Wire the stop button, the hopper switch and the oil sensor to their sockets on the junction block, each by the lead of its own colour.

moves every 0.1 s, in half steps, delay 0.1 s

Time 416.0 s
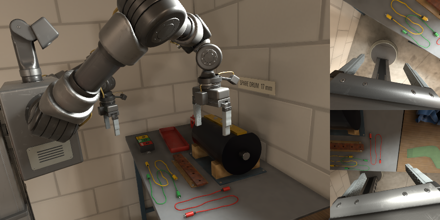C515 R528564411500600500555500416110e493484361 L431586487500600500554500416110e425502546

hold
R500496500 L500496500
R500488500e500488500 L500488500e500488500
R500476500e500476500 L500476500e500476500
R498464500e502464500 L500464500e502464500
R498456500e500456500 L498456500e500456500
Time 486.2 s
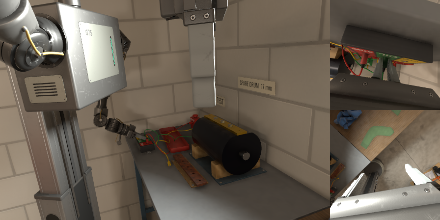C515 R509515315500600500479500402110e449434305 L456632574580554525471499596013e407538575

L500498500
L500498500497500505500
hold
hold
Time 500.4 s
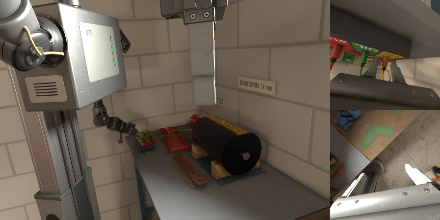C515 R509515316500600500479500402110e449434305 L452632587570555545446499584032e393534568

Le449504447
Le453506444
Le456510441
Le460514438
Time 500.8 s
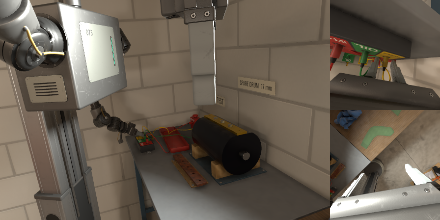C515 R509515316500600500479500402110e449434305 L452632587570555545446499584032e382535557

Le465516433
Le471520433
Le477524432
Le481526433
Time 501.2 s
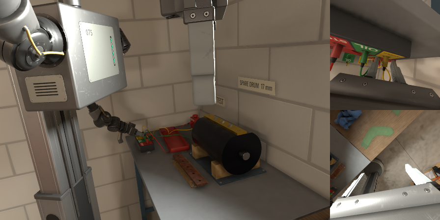C515 R509515316500600500479500402110e449434305 L452632587570555545446499584032e375538544

Le487528431
Le493532432
Le499534432
Le506536435
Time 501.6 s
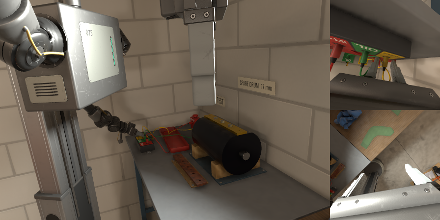C515 R509515316500600500479500402110e449434305 L452632587570555545446499584032e373543531

Le511536437
L500500500e518540440
Le522540441
Le528542446
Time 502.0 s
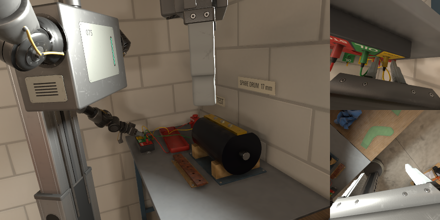C515 R509515316500600500479500402110e449434305 L452632587570555545446499584032e375551518

Le531540451
L488490495
L474476488
L460452487500500498500
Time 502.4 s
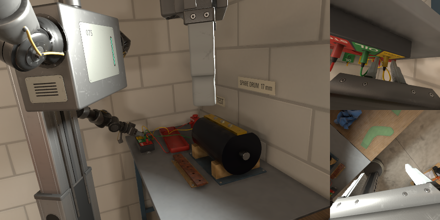C515 R509515316500600500479500402110e449434305 L452631587570555545446500584032e379557509

L457430492501500496500
L462410505502500491500
L478404518503500487500e467460494
L491402529506500482500e479472497
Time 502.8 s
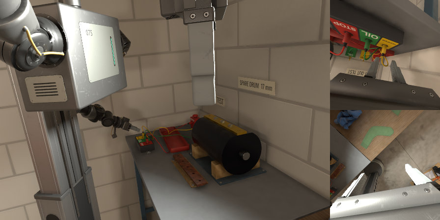C515 R509515316500600500479500402110e449434305 L444619586571553545446500584032e371549505

L500404533507498478500
L502416526507498478500
L504436516505496480500
L501462506503498487500
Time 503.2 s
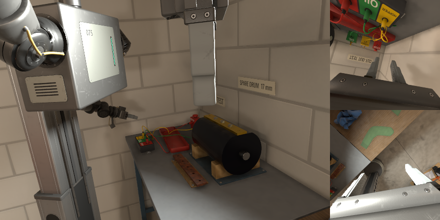C515 R509515316500600500479500402110e449434305 L443600591577542548446504584032e368544504

hold
L500498502501500498500
L500502502
hold
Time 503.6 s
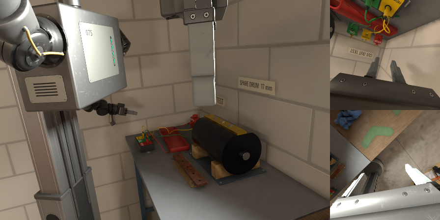C515 R509515316500600500479500402110e449434305 L443595592579537549445506583032e367544503

L500500500
hold
hold
hold
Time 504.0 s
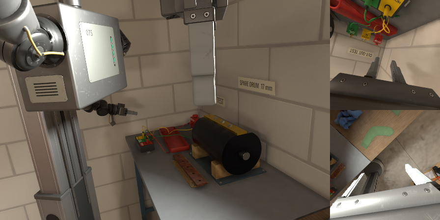C515 R509515316500600500479500402110e449434305 L443595592579536549445506583032e368544503

hold
hold
hold
hold
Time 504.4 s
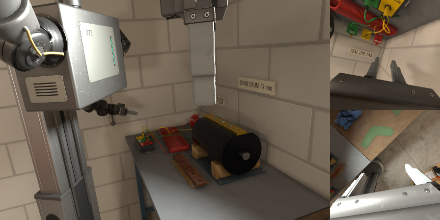C515 R509515316500600500479500402110e449434305 L443595592579536549445506583032e368544503

done
